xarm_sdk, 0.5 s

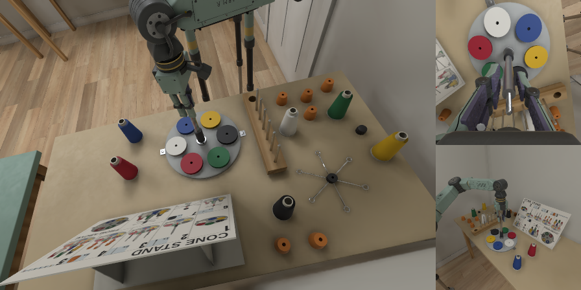R 650 -176 206, 0 0 -100, -93 36 0, 25. Base. Camera 1045 -108 646, -50 -2 -87, 18 97 -13
arm.set_servo_cartesian([650.3, -175.6, 206.2, -179.9, 0.0, -111.0])
arm.set_gripper_position(179)
base.move(0.0, 0.0, 0.0)

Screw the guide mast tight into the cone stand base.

arm.set_servo_cartesian([650.3, -175.7, 205.9, -179.9, 0.0, -98.5])
arm.set_gripper_position(3)
base.move(-0.1, -0.1, 0.0)
